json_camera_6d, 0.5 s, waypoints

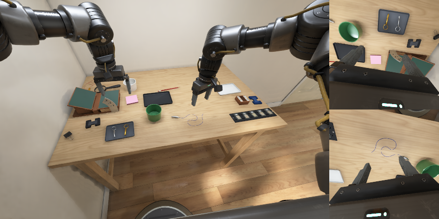R 183 -48 638, 0 69 73, -84 39 -37, 80. L -226 -82 585, 0 68 73, -99 9 -8, 110. Base. Camera 581, 0 -68 -73
{"right": {"position": [0.183, -0.048, 0.638], "rotation": [0.539, 0.610, -0.582, -0.843, 0.393, -0.369], "gripper": 0.080}, "left": {"position": [-0.226, -0.082, 0.585], "rotation": [0.118, 0.724, -0.680, -0.993, 0.086, -0.081], "gripper": 0.110}, "base": [0.000, 0.000, 0.000]}

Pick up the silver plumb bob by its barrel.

{"right": {"position": [0.136, -0.041, 0.646], "rotation": [0.811, 0.424, -0.403, -0.585, 0.591, -0.555], "gripper": 0.066}, "left": {"position": [-0.225, -0.082, 0.585], "rotation": [0.118, 0.725, -0.679, -0.993, 0.086, -0.081], "gripper": 0.110}, "base": [0.000, 0.000, 0.000]}
